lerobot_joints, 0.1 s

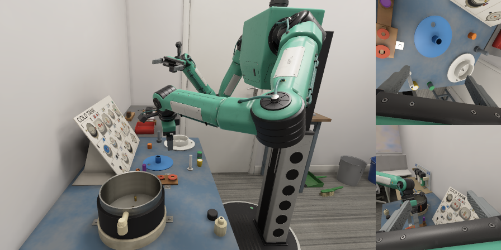R joints 16 15 -10 126 -110 62 -40, 535 -56 432, 44 89 -8, 88 -42 21, 110. L joints 40 50 -60 108 -101 67 57, 507 172 158, 0 -50 -87, 19 -85 49, 110. Torso joints 815. Base. Camera 466 941 471, -5 -95 -32, -100 4 4
{"right_j1.pos": 16.5, "right_j2.pos": 14.7, "right_j3.pos": -10.4, "right_j4.pos": 126.4, "right_j5.pos": -110.5, "right_j6.pos": 62.0, "right_j7.pos": -40.2, "right_grip.pos": 100, "left_j1.pos": 40.3, "left_j2.pos": 50.2, "left_j3.pos": -59.6, "left_j4.pos": 108.2, "left_j5.pos": -100.9, "left_j6.pos": 66.8, "left_j7.pos": 56.6, "left_grip.pos": 100, "t1.pos": 815.2, "forward.pos": 0.0, "left.pos": 0.0, "turn_left.pos": 0.0}

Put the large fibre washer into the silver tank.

{"right_j1.pos": 16.4, "right_j2.pos": 14.7, "right_j3.pos": -10.4, "right_j4.pos": 126.4, "right_j5.pos": -110.4, "right_j6.pos": 62.0, "right_j7.pos": -40.2, "right_grip.pos": 100, "left_j1.pos": 45.4, "left_j2.pos": 51.2, "left_j3.pos": -67.8, "left_j4.pos": 108.6, "left_j5.pos": -106.3, "left_j6.pos": 69.8, "left_j7.pos": 58.1, "left_grip.pos": 100, "t1.pos": 815.6, "forward.pos": 0.1, "left.pos": 0.0, "turn_left.pos": 0.0}
